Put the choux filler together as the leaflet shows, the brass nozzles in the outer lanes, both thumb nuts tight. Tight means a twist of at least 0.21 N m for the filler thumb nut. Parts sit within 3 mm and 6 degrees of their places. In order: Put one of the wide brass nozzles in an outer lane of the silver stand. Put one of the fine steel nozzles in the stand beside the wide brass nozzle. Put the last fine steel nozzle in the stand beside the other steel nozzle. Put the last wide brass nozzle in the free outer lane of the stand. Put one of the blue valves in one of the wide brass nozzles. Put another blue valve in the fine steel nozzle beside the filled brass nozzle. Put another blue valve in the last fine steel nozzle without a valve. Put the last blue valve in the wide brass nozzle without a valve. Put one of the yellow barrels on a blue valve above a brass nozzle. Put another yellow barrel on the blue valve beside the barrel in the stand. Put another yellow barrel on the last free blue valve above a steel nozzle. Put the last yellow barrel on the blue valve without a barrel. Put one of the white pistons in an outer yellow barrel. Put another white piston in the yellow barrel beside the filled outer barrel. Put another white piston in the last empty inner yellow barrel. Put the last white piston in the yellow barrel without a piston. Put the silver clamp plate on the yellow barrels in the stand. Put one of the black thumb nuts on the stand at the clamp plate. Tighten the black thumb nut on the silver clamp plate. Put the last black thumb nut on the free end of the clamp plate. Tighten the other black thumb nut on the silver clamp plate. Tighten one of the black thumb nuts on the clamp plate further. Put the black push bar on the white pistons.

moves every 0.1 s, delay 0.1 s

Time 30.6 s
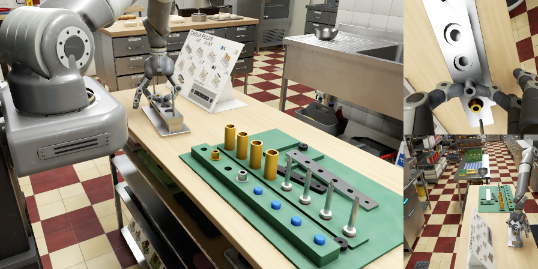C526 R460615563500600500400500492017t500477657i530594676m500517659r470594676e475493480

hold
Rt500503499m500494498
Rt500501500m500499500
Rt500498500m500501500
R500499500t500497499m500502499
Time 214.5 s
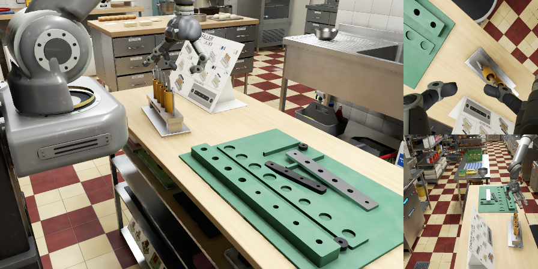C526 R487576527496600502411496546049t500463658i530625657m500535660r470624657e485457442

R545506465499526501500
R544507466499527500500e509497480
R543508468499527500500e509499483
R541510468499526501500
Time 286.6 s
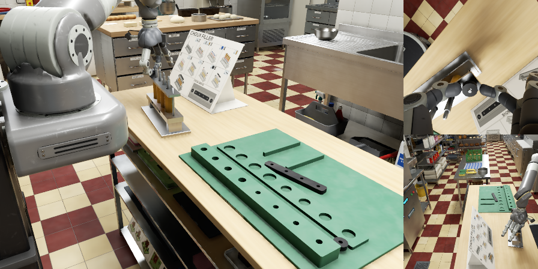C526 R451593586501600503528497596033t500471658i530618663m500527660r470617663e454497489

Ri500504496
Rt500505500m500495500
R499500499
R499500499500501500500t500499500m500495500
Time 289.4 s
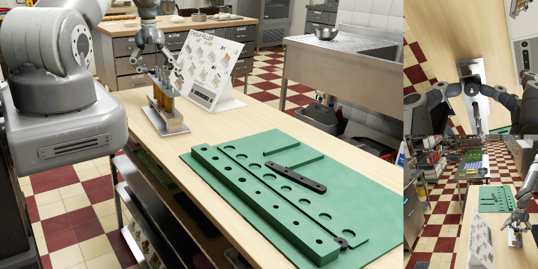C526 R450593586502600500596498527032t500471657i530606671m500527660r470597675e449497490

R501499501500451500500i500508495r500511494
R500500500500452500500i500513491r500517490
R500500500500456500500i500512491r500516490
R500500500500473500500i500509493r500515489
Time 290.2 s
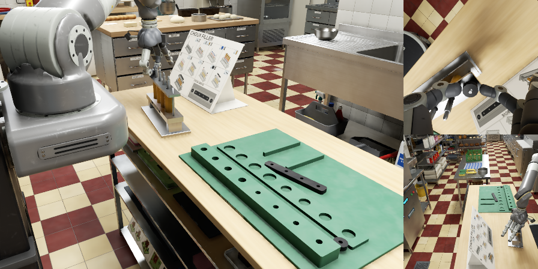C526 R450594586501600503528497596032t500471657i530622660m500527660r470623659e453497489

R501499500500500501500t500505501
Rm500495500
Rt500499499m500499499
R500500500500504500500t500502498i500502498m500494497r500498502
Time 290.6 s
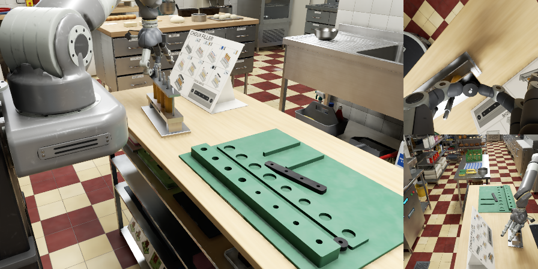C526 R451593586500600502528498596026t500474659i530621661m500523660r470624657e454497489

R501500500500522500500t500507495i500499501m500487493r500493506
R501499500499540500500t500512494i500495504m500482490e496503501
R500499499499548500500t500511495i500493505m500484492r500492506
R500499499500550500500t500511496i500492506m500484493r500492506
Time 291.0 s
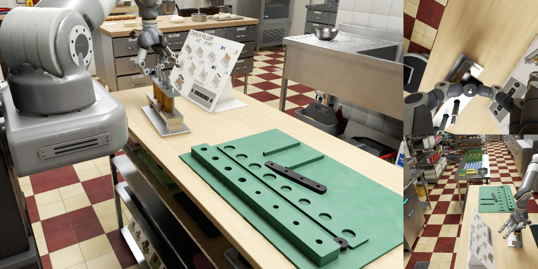C526 R451594586501600501566498575023t500475657i530617664m500521658r470618662e453498490

R500498499500549499500i500492506m500485494r500492506
R500498499500549499500t500509496i500492505m500486494r500492505
R500499499500549500500t500508496i500495503m500487494r500492505
R500499499500550500500t500507497i500498501m500489495r500492505
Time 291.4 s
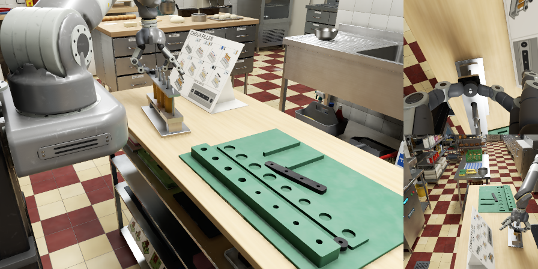C526 R451593586502600500600498508023t500475658i530607671m500521660r470609669e449498491

R500499499500548500500t500506498i500496502m500490496r500492505
R500499499500531500500m500491496r500493504
Rt500505498i500495503
Ri500496502m500492496
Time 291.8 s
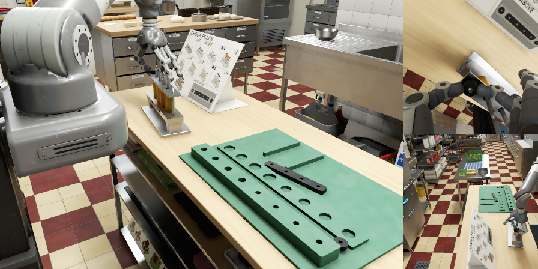C526 R451593586501600498588498452023t500475658i530603673m500521660r470600674e446499491

Ri500496502m500492497r500498501
R500499499500500500500t500504498i500498501m500494497
Rt500501499i500501499m500497499r500499500
R500500499500501500500t500499500i500502499m500501500r500501500
Rt500498500i500502499m500502500
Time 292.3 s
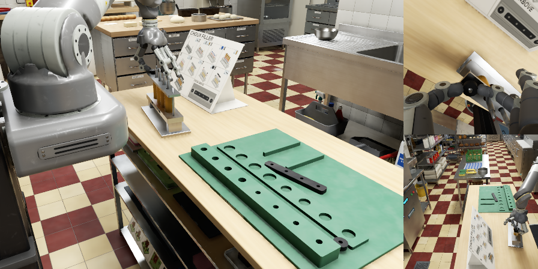C526 R451593586501600498588498452025t500474658i530600674m500522660r470598675e446499491

R499499500t500497500m500503500
R500494500501499500500t500496500m500504500
R500488500t500492500i500511494m500509500r500511493
R501478499500500500500t500494500i500516490m500507500r500512492
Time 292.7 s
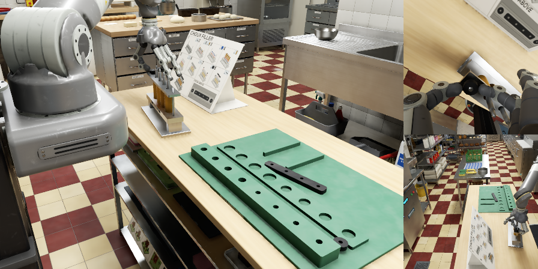C526 R451592586501600499588498453032t500471658i530602673m500526660r470600675e446498491

R502471498i500517488r500519486
R508469492i500511491r500514490
R515473483500501500500i500508493r500512490
R524479472500502500500r500507494e517462479
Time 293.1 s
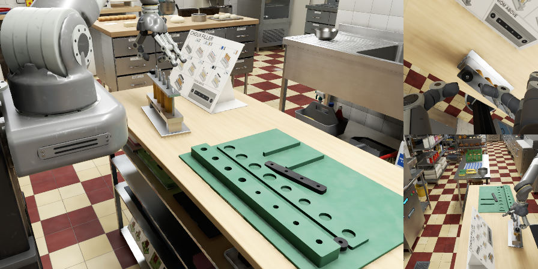C526 R453580583502600499588498452043t500466658i530619662m500532660r470619662e446491488

R530487462499503500500i500505496
R534494456499503500500r500503498
R534498452500503500500i500505496
R533501450499504500500i500502498
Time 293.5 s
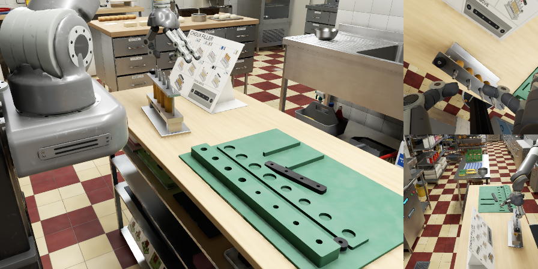C526 R467575566502600499586498449043t500466658i530623658m500532660r470625657e454473477

R533504449499504500500
R532506449499504500500i500501499
R531506449499504500500i500503497
R531507448499504500500
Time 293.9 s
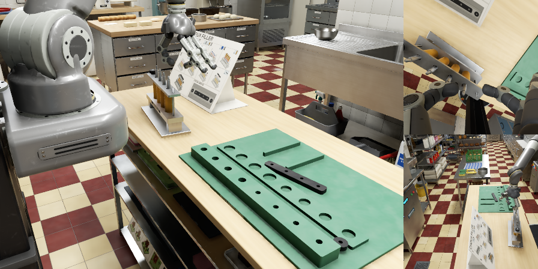C526 R481577543502600499582498443043t500466658i530622659m500532660r470625657e459459462

R531508448499505500500i500503497e512484473
R530509448499505500500
R530509448499505500500
R529509449499505500500
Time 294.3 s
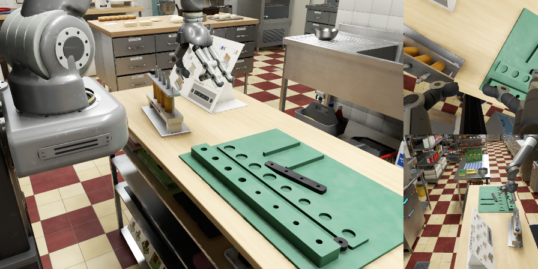C526 R495581520502600499578498438043t500466658i530622659m500532660r470625657e464452450

R529509449499504500500
R530509448500504500500
R529509448500505500500
R528509448499505500500
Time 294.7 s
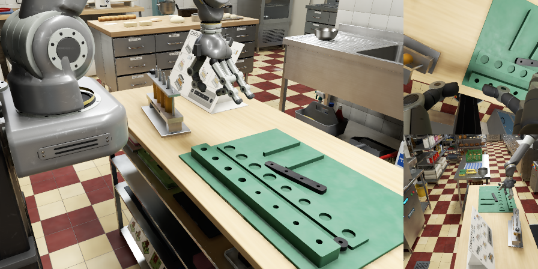C526 R508585496501600499574498432043t500466658i530622659m500532660r470625657e467447440

R529510448499505500500
R530510448500505500500
R529510448500505500500
R528510448499505500500
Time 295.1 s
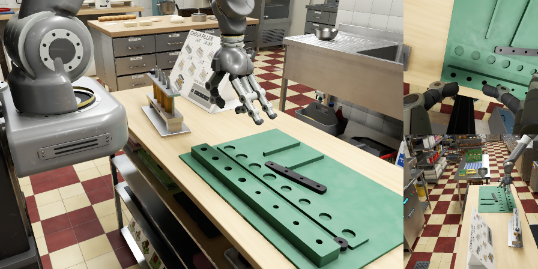C526 R521590473501600499568498427043t500466658i530622659m500532660r470625657e472446431

R528511448499505500500e517502482
R529511449499505499500e519503481
R530511448500505499500e518505483
R529511448500505500500e519506483
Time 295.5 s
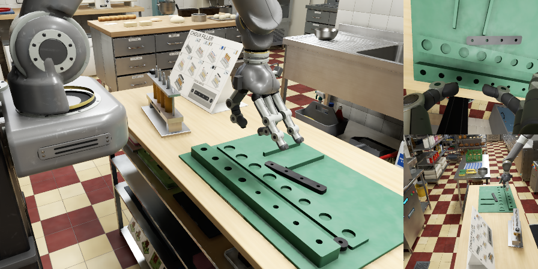C526 R534594450501600498563498422043t500466658i530622659m500532660r470625657e480447423

R529511449499504500500e520508482
R530512449499504499500
R529513449500504499500
R529513449500504500500
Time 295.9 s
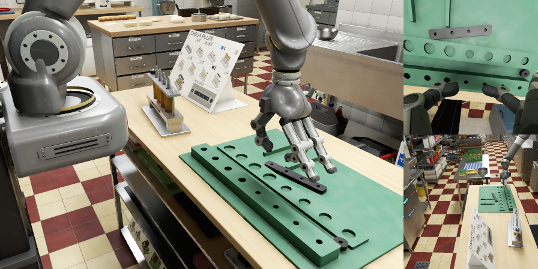C526 R547600427501600498557498418043t500466658i530622659m500532660r470625657e489450415

R529514449500504500500
R529515450500504499500
R529516451499504499500
R528519455499503499500
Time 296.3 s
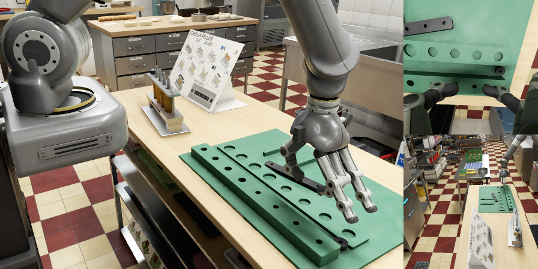C526 R560607404500600498552498415043t500466658i530622659m500532660r470625657e500457404

R526522459500502499500
R520524469500502499500e520523479
R513525480
R507521491
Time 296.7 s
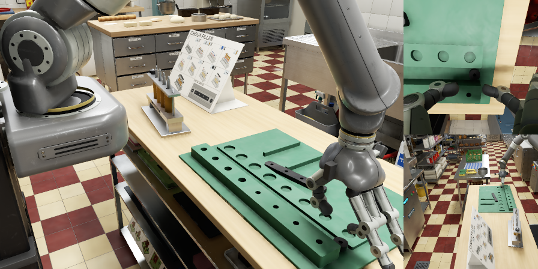C526 R571617388500600498549498413043t500466658i530622659m500532660r470625657e510468395

R502515498
R500508500
hold
hold
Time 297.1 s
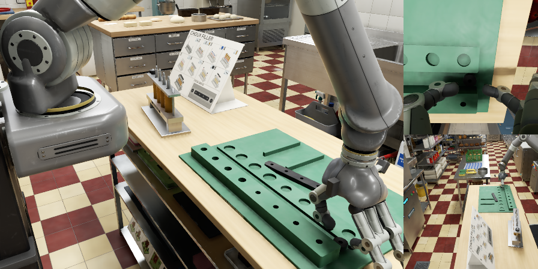C526 R572623386501600498549498413043t500466658i530622659m500532660r470625657e514473393

hold
hold
R501503501
R502506502
R502511501
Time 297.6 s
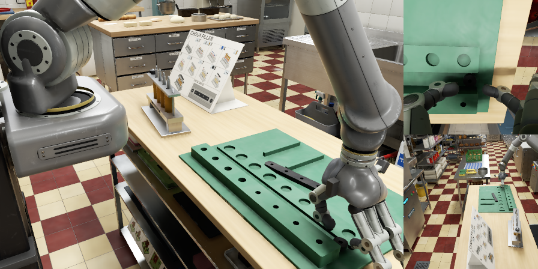C526 R572623386501600498549497413043t500466658i530622659m500532660r470625657e514473393

R501515500
R500513500
R500508500
R500504500
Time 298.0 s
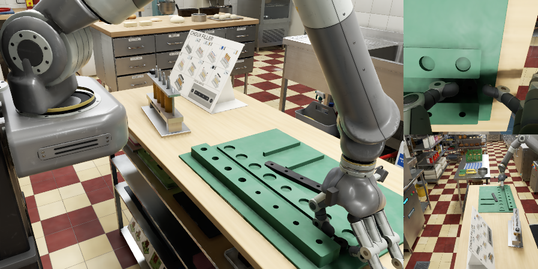C526 R572629387501600498549498413043t500466658i530622659m500532660r470625657e517477393

hold
hold
Rt500506500i500502498m500496500
Rm500495500
Rt500506500m500495500
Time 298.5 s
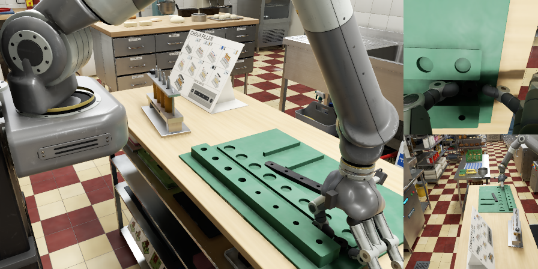C526 R572630387501600498549498413042t500466658i530622659m500531660r470625657e517478393

Rt500504500i500503497m500495500
Rm500495500
Rt500502500m500495500
Rt500503500m500495500
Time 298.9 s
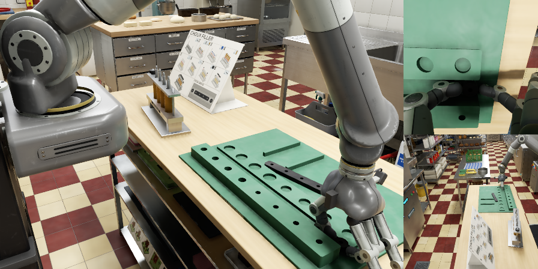C526 R572630387501600498549498413030t500472658i530621660m500525660r470625657e517478393

Rt500503500m500499500
Rt500500499m500497498
Rt500502497i500501499m500493496r500496503
Rt500505496i500496503m500488494r500492507
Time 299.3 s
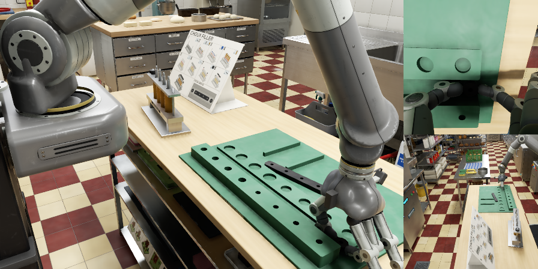C526 R572629387501600498549497413026t500473658i530621661m500523660r470625657e517478393

Rt500506497i500493505r500492506
Rt500507498i500493505m500489496r500492506
R500497501i500496503r500492506
R500494501i500499500r500492505
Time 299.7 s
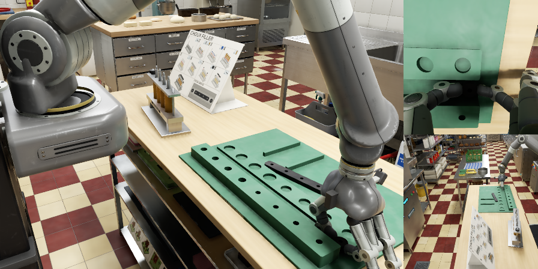C526 R572629387501600498549498413024t500474657i530608670m500521659r470615665e517478393

R500491500i500501499r500492505
R500489500i500501499r500492505
R500490500r500492505
R500493500r500492505
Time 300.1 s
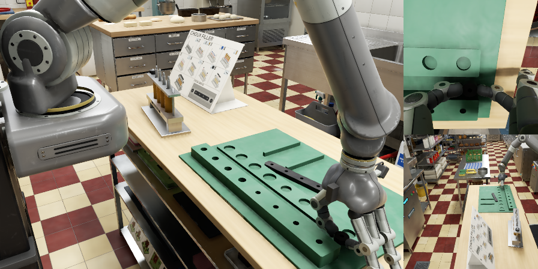C526 R573625387501600498549497413024t500474657i530604673m500521659r470605671e515476394

hold
hold
hold
R499494501
R497487504500498500500
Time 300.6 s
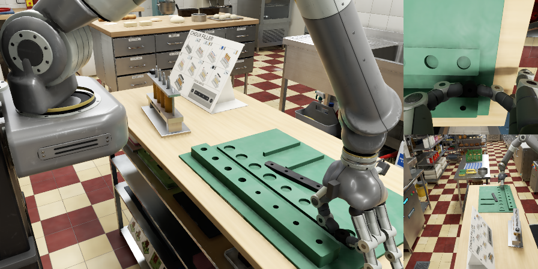C526 R573624387501600498549497413024t500474657i530603673m500521659r470599675e515474394

R492481511500496500500
R487477519500494500500
R481473528500490500500
R475472536500486501500
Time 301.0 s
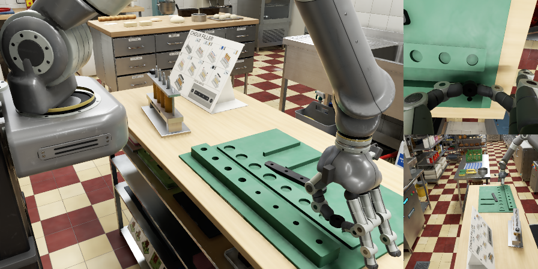C526 R569616392502600498554497416024t500474657i530603673m500521660r470599675e510467396

R471473542500483501500
R469475545500481501500
R468477546500480501500e473478511
R468479546500478501500
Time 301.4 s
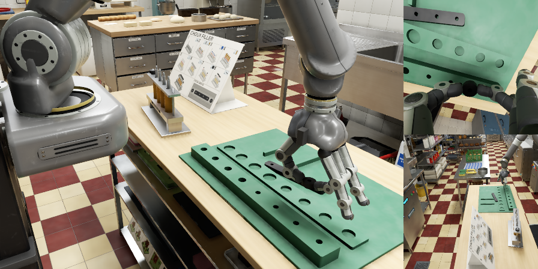C526 R557604410502600498574497432024t500474657i530603673m500521660r470599675e497455404

R468480546501477501500
R467481548501476501500
R467483548500475501500
R467484548500474501500
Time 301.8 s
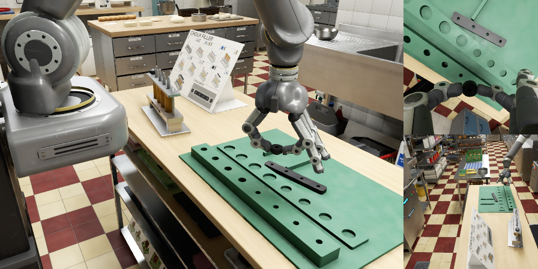C526 R542595431503600499593497462024t500474657i530603673m500521660r470599675e485447408

R467484548501474501500
R467485548501474501500
R467486548500473501500
R467487549500473501500
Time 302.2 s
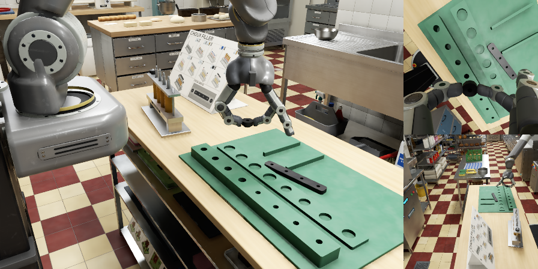C526 R527588452503600501600497503024t500474657i530603673m500521660r470599675e476443413

R467488549501473501500
R467488549501474501500
R467489549501474501500e499501511
R467491550501474501500e502503513
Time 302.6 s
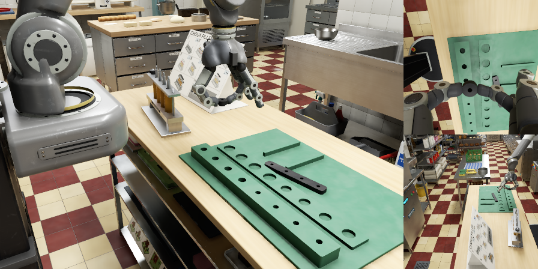C526 R512582474502600501590498544024t500474657i530603673m500521660r470599675e471441418

R466492549500475501500e503505516
R466493549500476500500e504507519
R466494550501477500500
R466496550501478501500
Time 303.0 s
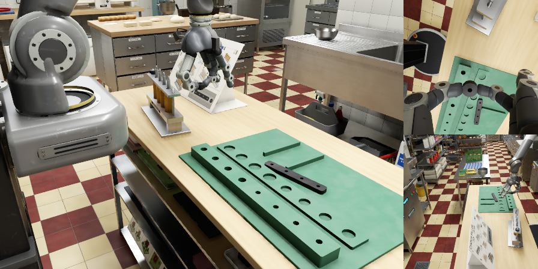C526 R497578496501600502566498575024t500474657i530603673m500521660r470599675e472443426

R467499549501481501500
R469501547501483500500
R474504540500486500500
R479508532500489500500
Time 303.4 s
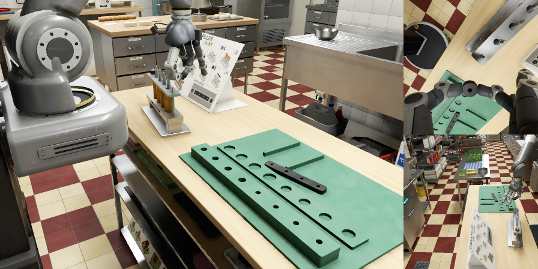C526 R482578518499600502540498592024t500474657i530603673m500521659r470599675e474449438

R486510521501493500500
R492511511501496500500
R497511504
R500510501
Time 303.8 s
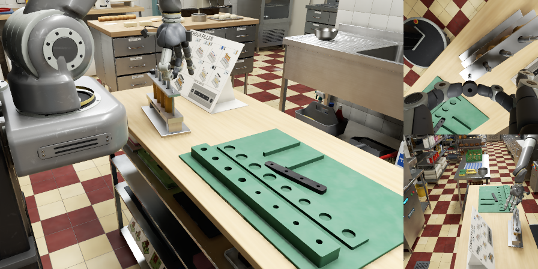C526 R475582529499600501528499596024t500474657i530603673m500521660r470599675e475455447

R500505500
R500501500501500500500
hold
hold
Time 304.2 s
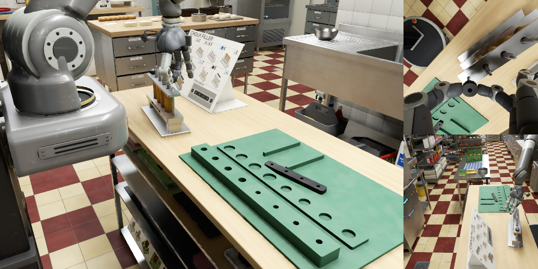C526 R475585529499600502528498596024t500474657i530603673m500521659r470599675e476456449

R500501499
R499502498
R499504498
R500505499
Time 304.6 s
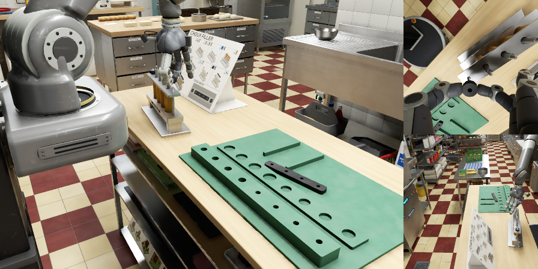C526 R475585529499600502528498596024t500474657i530603673m500521659r470599675e476456448

R500505500
R500505500
R500505499
R500505499
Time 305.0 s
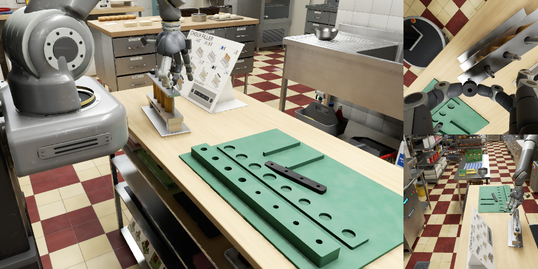C526 R475587529499600502528498596024t500474657i530603673m500521660r470599675e476457449

R500505500
R500505500
R500505500
R500505500
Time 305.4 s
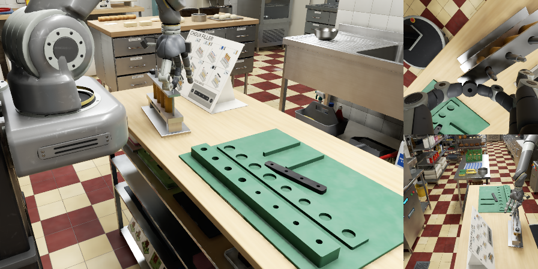C526 R475590529499600502528498596024t500474657i530603673m500521659r470599675e477458451

R500505500
R500505500
R500504500
hold
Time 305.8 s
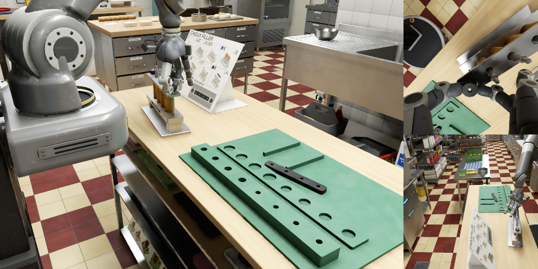C526 R475592529499600502528498596024t500474657i530603673m500521659r470599675e477459452

R500500500
hold
hold
R500500500500522500500
R500500500500545500500e487496503
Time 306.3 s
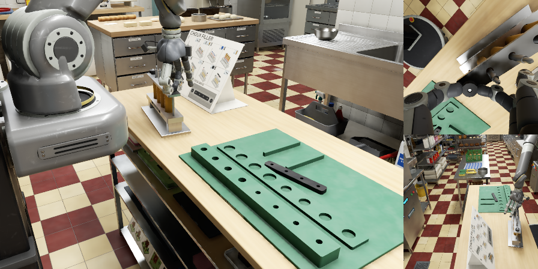C526 R475593529499600502528498596024t500474657i530603673m500521659r470599675e477459452

R500500499500552500500
R500500499500552500500
R499500499500552500500
R499500500500551500500
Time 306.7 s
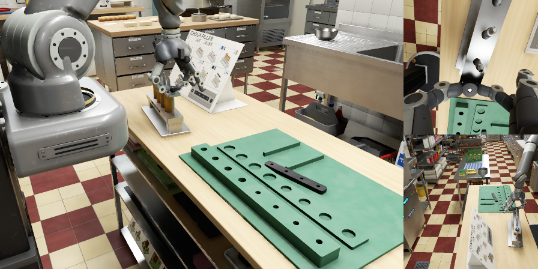C526 R475593528501600502586498551024t500474657i530603673m500521659r470599675e471457454

R499500500500552500500
R499500500500553500500
R499500500500545499500
R499500500500523499500
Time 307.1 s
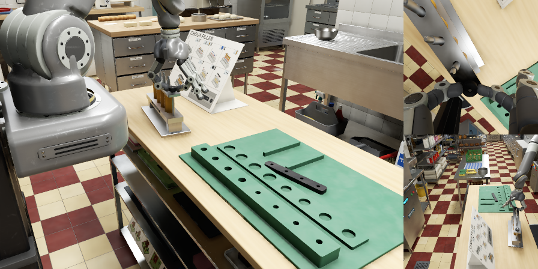C526 R475593528502600501596499472024t500474657i530603673m500521660r470599675e462456457

R499500500500506500500
hold
hold
Rt500504498i500503498m500493497
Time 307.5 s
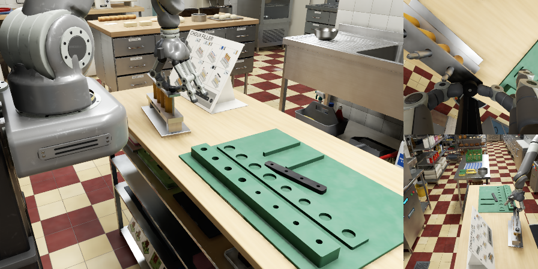C526 R475593528502600500588498452024t500474657i530603673m500521660r470599675e460456457

R500500500500497500500t500501500i500501500m500499500
R499500501500481500500t500499500m500501500e509501497
R499500501500463500500t500497500m500502500
R500500500500455500500t500495500i500501500m500502500
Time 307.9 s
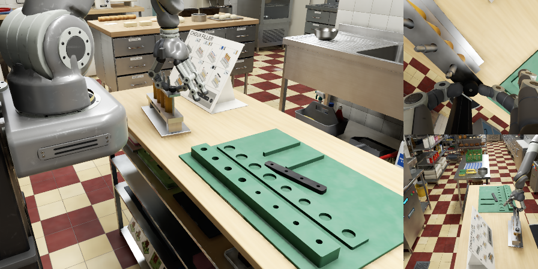C526 R475593528502600501596498471026t500474658i530603673m500523660r470599675e462456457

R500500500500454500500
R500500501500454500500t500498500i500502499m500503499r500503498
R500500500499454499500
R500499500499454499500t500501500i500506496r500507496
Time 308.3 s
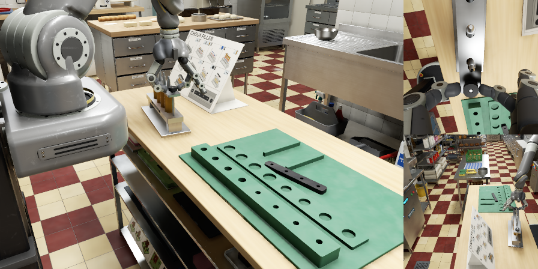C526 R475593529502600502591498542033t500470657i530604673m500526660r470600675e468457455

R500499500500455500500i500512492r500515491
R501500500500455500500i500510493r500516489e520506495
R501500500499458500500i500514489r500513491
R501500501499475500500m500500501
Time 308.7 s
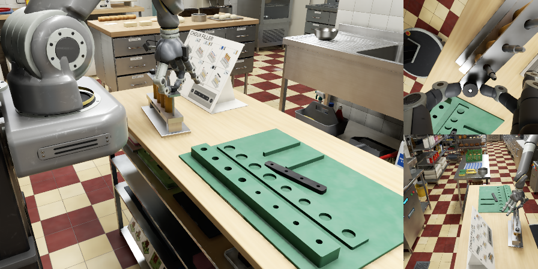C526 R475592529501600503541497591033t500471657i530614666m500527660r470615665e475458452

R499500500500492500500i500509492r500506495
Ri500505496r500505496
Ri500505496r500505496
Rt500504501i500505496m500495500r500506495
